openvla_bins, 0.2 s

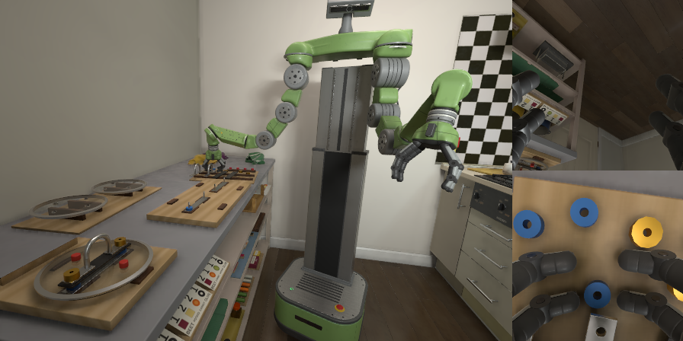R -253 2 1489, -5 85 53, 100 2 7, 30, tips 18 -23 131, 18 23 131, -18 23 130, -18 -23 130. L 421 25 624, -30 95 0, 60 19 -78, 96, tips 18 56 147, 18 -56 147, -18 -56 147, -18 56 147. Base. Camera 344, 3 -98 -22

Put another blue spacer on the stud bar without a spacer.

128 128 128 128 128 128 39 128 132 127 128 124 128 128 125 128 128 131 128 128 128 128 128 128 128 195 128 128 128 128 128 128 128 128 128 128 128 128 128 128 128
